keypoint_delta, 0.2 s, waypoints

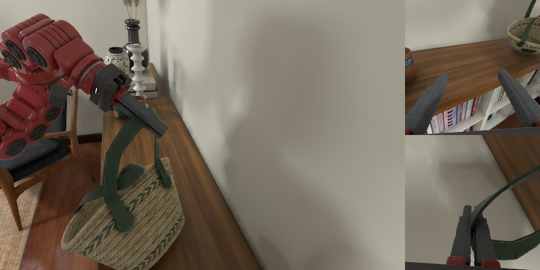R -67 235 390, 80 55 -24, -45 81 37, 4. L -549 401 919, 93 26 -27, -22 -21 -95, 80. Camera 611, 3 53 85, 100 -6 0

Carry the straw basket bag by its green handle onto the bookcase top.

R509508495497505501501498498 L500500500500500499500500499
